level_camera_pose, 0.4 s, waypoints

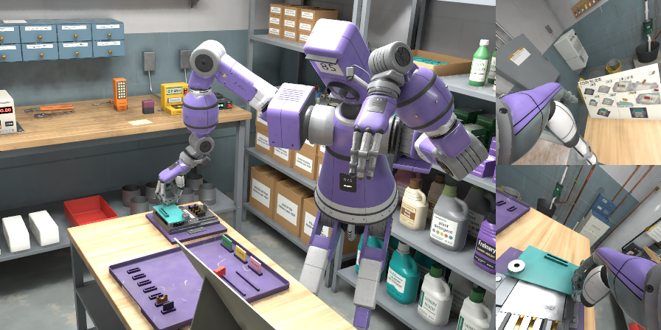R -225 764 1678, 0 100 -1, -96 0 -29, 12, tips 12 33 123, 25 59 124, 6 63 125, -10 43 56. L 249 380 1056, 0 100 0, 39 0 92, 96, tips 15 12 123, 21 -106 124, 4 -106 125, -13 -107 122. Base. Camera 834, 1 35 94, 100 -4 0
R444691670500600499404500471012t500500500i500500500m500500500r500500500 L562595514500600500539500592096t500500500i500500500m500500500r500500500 B500500500

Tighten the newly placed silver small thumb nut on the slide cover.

R443691670500600499404500472017t500498500i500503500m500503500
